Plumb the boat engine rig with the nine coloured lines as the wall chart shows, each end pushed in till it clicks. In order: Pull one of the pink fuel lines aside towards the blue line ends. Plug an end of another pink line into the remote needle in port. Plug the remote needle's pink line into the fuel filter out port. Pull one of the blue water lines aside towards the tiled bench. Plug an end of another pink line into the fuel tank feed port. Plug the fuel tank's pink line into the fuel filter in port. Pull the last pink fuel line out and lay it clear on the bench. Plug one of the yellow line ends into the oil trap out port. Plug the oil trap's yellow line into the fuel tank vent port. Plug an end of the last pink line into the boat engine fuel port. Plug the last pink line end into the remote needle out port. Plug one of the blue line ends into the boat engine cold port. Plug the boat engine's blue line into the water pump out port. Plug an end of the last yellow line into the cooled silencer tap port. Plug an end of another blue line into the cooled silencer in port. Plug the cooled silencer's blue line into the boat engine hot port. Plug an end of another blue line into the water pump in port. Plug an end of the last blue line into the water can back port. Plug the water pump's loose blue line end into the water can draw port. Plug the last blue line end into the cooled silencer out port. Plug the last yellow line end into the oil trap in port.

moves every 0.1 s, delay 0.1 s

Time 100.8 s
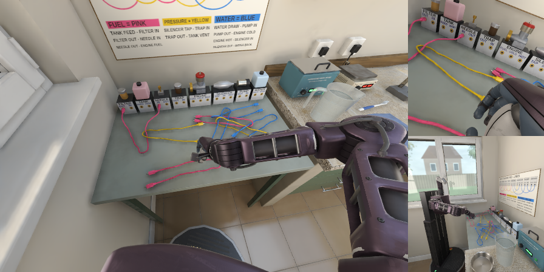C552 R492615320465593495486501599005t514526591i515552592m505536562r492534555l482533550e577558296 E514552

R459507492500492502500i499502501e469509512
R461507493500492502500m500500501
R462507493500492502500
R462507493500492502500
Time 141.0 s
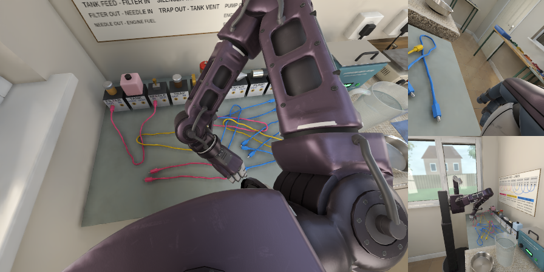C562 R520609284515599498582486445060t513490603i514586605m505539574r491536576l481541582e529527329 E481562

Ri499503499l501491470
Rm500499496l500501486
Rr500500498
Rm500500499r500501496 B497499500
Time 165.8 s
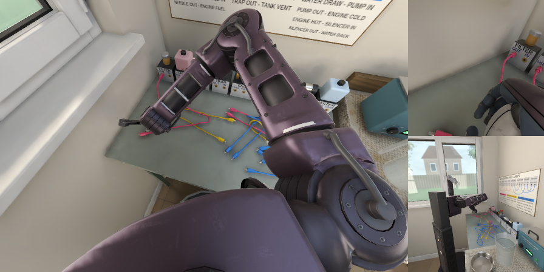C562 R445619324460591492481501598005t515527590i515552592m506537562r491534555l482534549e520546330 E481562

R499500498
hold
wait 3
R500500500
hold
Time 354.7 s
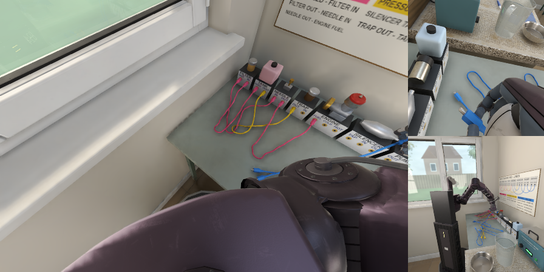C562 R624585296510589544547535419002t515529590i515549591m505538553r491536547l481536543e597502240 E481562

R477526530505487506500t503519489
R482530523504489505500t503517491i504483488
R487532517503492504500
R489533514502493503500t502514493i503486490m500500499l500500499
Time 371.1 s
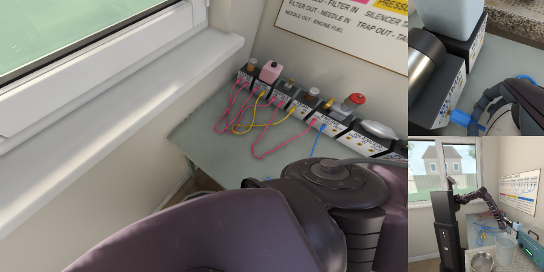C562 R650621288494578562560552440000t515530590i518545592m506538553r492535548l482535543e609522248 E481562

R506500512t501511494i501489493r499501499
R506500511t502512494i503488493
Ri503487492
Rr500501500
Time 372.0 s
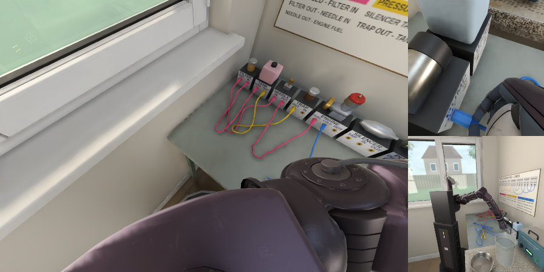C562 R652621290494578562560552440000t514530590i516545592m506538553r491536547l482535543e609523249 E481562

R502499506
R503499508
R504498509
R505499510
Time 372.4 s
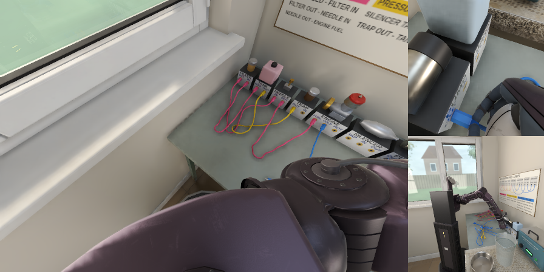C562 R652621290494578562560552440000t514531590i516545592m506538553r491536547l482535543e609522249 E481562

R505500510
hold
hold
hold
R501500505500500500500t502510494i502489493m500500501
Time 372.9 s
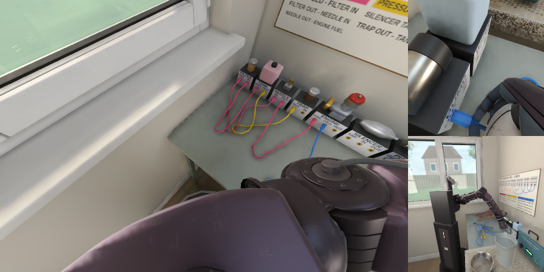C562 R653621290494578562560552440000t514530590i516545592m506538553r491536547l482535543e610523249 E481562

R498499501t502503497i501498497m500499504r500500502l500500501
Rt501495501i499507499m500498507r500497505l501499505
R498498500t500492501i498511500m500500505r500497506l501498506
R497491495t500491501i498511501m500500505r500499505
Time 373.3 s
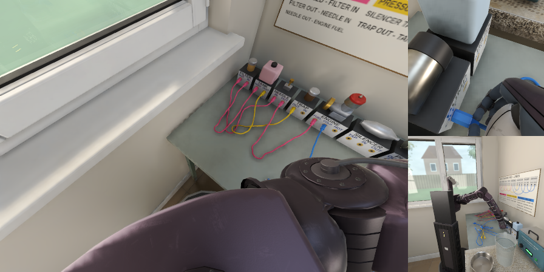C562 R651621289494578562560552440004t514527590i515551591m506536559r491534552l482533547e608522248 E481562

R495485488499501499500i499506500m500501504r500500503l500499503
R487481476498504498500t500498500i500501500
R477483465496509497500t500501500r500500501l500500501e486475483
R468487456494513496500e485483464
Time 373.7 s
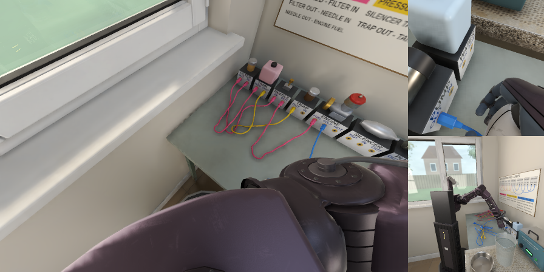C562 R647615280499580560558549435012t514522591i514557591m506537562r492534555l482532550e604513243 E481562

R463491451493517494500e484491455
R461493449491520493500e485488472
R460495449489523493500e489483497
R461497449486526494500e496482522
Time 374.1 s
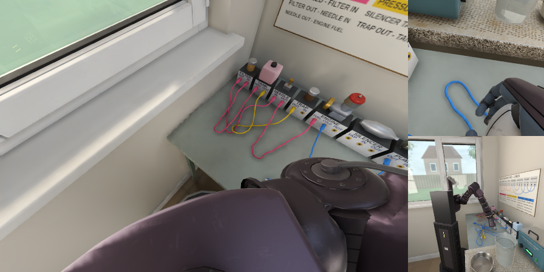C562 R635612262518585550545538419011t514523590i514556592m506537562r492534555l482533550e600510231 E481562

R464499450485528495500e502486536
R469504454484530497500e509499538
R475509459483531498500
R484517468482531500500
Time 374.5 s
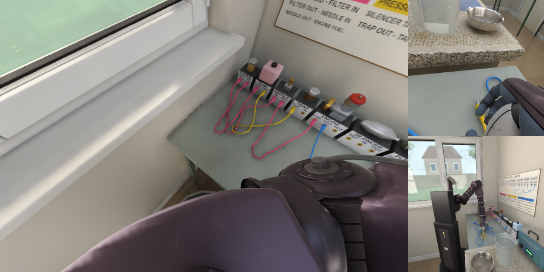C562 R622613240539590518507516402011t514523590i514556592m506537562r492534555l482533550e601506243 E481562

R491521477482529501500
R495516488488520501500
hold
hold
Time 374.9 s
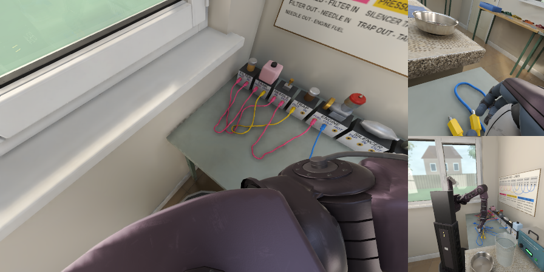C562 R620619233540591492479500402011t514523590i514556592m506537562r492534555l482533550e606515252 E481562

hold
hold
hold
hold
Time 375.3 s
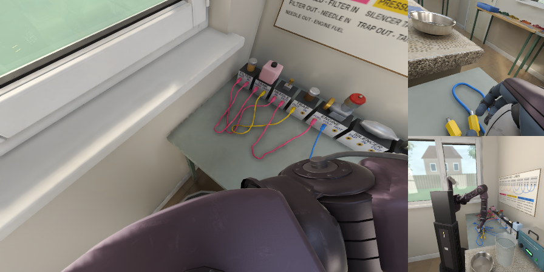C562 R620619233540591492479500402011t514523590i514556592m506537562r492534555l482533550e606515252 E481562

R500500501
hold
R500500500
hold
hold
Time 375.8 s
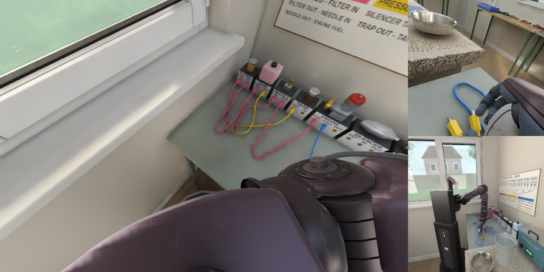C562 R620619233540591492479500402011t514523590i514556592m506537562r492534555l482533550e606515253 E481562

hold
R506509499500501500500
R512517498
R513521498499502500500
R508519498
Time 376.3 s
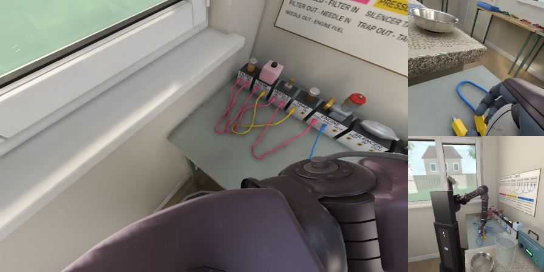C562 R624624232540591491478500402011t514523590i514556592m506537562r492534555l482533550e608520255 E481562

R503516499
R500512500
R499509501
Rm499499500r500500501
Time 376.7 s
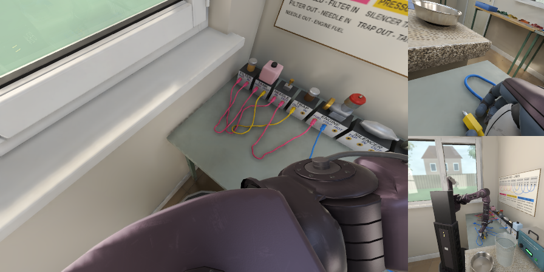C562 R625629231539591489477499403011t514523590i514556592m506537562r491534555l482533550e611525258 E481562

hold
hold
hold
R502506502505500510500e499497492
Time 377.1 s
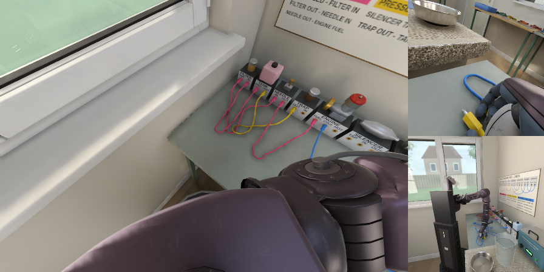C562 R625629231539591488477498403011t514523590i515556592m505536562r492534555l482533550e611525258 E481562

R502506502507500520500e498493487
R503505502507500516500
R502504502504499507500
Rm501501500
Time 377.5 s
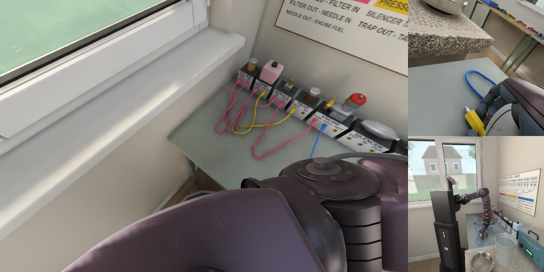C562 R625629232520598493476498403011t514523590i515556592m505536562r491534556l482533550e610522254 E481562

R500504502
hold
Rt500505500i500495500
hold
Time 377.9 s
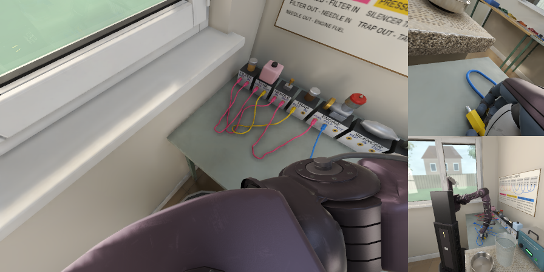C562 R625629232520598494477498403011t514523590i514556592m506537562r491534556l482533550e610522254 E481562

Ri501495500
Rt501505497i501494496m500500499r500500499l500500499
Rt502513492i503486491m500500497r500500497l500500498
Rt503520487i504481486l501500498
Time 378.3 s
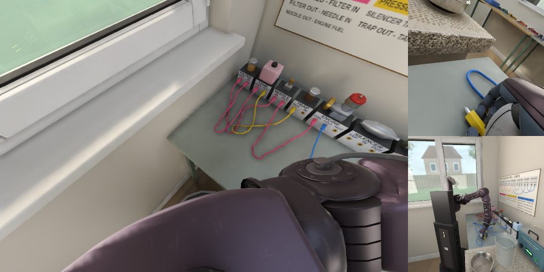C562 R625629232520598494477498403004t514527590i515551590m505537562r492534555l482533550e610522254 E481562

Rt503518489i504484490m500500497r500500498l501501498
Rt503519490i504483490r500500498l501501498
Rt503518491m500500497r500500498
Ri504482489r500500498l500500498
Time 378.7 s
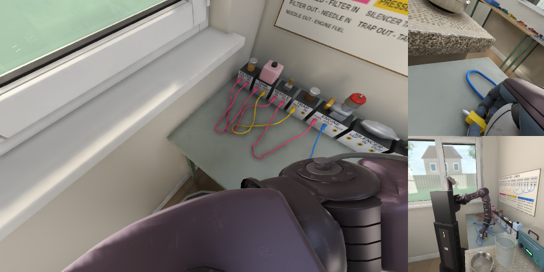C562 R625629231520598494477498403001t515530588i515550590m505538560r492534552l483533547e610522254 E481562

Rt503517489i504482488r500500498l500500498
hold
Rm500500497r500501498l500500498
hold
